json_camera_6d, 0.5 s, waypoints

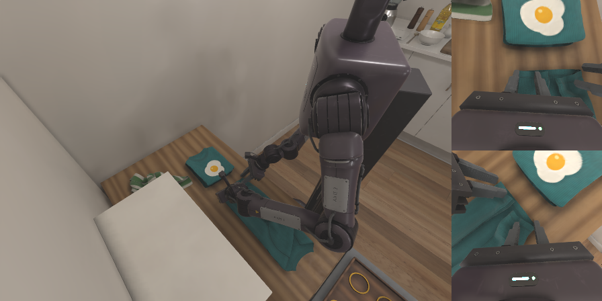R 88 137 1061, -55 59 60, -9 -75 66, 30. L -9 197 1019, -27 17 95, 85 -41 32, 32. Base. Camera 1725, -3 -66 -75
{"right": {"position": [0.088, 0.137, 1.061], "rotation": [-0.832, -0.311, -0.460, -0.085, -0.747, 0.659], "gripper": 0.030}, "left": {"position": [-0.009, 0.197, 1.019], "rotation": [-0.442, -0.896, 0.034, 0.854, -0.410, 0.321], "gripper": 0.032}, "base": [0.000, 0.000, 0.000]}

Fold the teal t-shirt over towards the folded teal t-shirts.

{"right": {"position": [0.089, 0.149, 1.074], "rotation": [-0.832, -0.311, -0.459, -0.085, -0.747, 0.659], "gripper": 0.030}, "left": {"position": [-0.009, 0.204, 1.027], "rotation": [-0.443, -0.896, 0.034, 0.853, -0.410, 0.322], "gripper": 0.032}, "base": [0.000, 0.000, 0.000]}
